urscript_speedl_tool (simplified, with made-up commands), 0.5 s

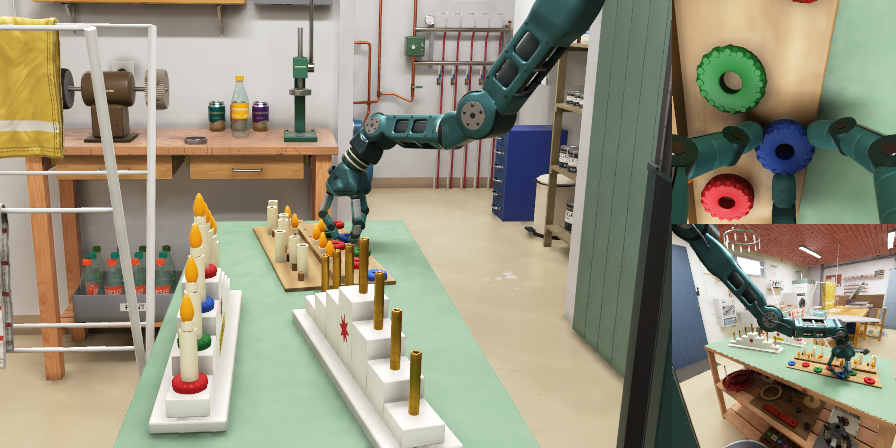R 30 454 1640, 0 100 1, 98 0 -18, 37, tips 0 -26 153, 24 14 153, -24 14 152. Base. Camera 479, 0 25 97, 100 -1 0

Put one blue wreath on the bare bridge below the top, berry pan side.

speedl(in_tool([-0.002, 0.000, -0.095, 0.00, 0.00, -0.02]), a=5)
rq_move(220)
set_thumb([0.000, 0.020, -0.010])
set_index([-0.025, -0.015, -0.014])
set_middle([0.027, -0.014, -0.013])
set_base([0.000, 0.000, 0.000])
